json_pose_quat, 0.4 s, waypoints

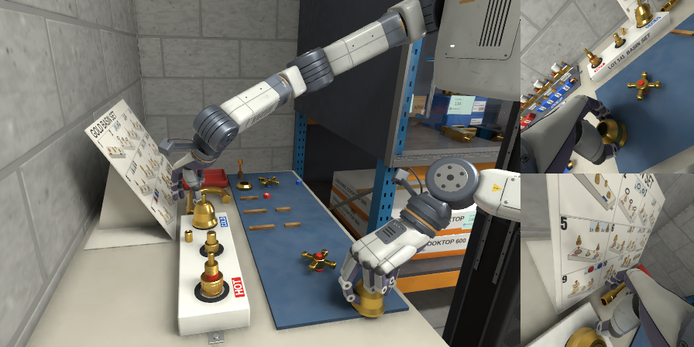R 692 -161 71, 0 0 -100, 49 -87 0, 70, tips 12 10 125, 24 94 126, 6 95 125, -10 40 66, -21 39 59. L 397 175 36, 0 0 -100, -100 0 0, 40, tips 15 -17 124, 24 -72 125, 6 -73 125, -10 -43 56, -22 -41 51. Base. Camera 679 587 416, -20 -92 -35, -98 21 2
{"right": {"position": [0.692, -0.161, 0.071], "rotation": [0.001, -0.968, -0.252, -0.001], "gripper": 0.070, "thumb": [0.012, 0.010, 0.125], "index": [0.024, 0.094, 0.126], "middle": [0.006, 0.095, 0.125], "ring": [-0.010, 0.040, 0.066], "little": [-0.021, 0.039, 0.059]}, "left": {"position": [0.397, 0.175, 0.036], "rotation": [0.001, 0.708, -0.706, 0.000], "gripper": 0.040, "thumb": [0.015, -0.017, 0.124], "index": [0.024, -0.072, 0.125], "middle": [0.006, -0.073, 0.125], "ring": [-0.010, -0.043, 0.056], "little": [-0.022, -0.041, 0.051]}, "base": [0.000, 0.000, 0.000]}

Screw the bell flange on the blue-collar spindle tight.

{"right": {"position": [0.673, -0.161, 0.070], "rotation": [0.001, -0.966, -0.259, 0.000], "gripper": 0.080, "thumb": [0.012, 0.000, 0.124]}, "left": {"position": [0.396, 0.175, 0.037], "gripper": 0.025, "thumb": [0.018, -0.041, 0.119], "index": [0.022, -0.060, 0.122], "middle": [0.006, -0.062, 0.121], "little": [-0.021, -0.041, 0.051]}}
